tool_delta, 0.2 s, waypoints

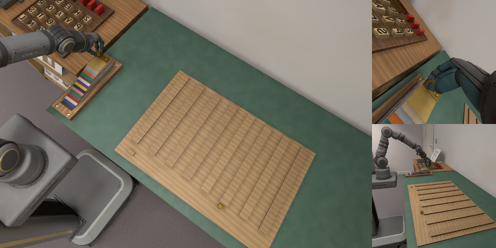R -312 756 565, -1 100 0, 42 1 91, 8, tips 13 29 105, 18 49 106, 3 51 106. Base. Camera 1702, 4 94 34, 100 -4 0

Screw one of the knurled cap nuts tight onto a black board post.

R500501501499499546492t501510497i499493498m501495498 B500500500
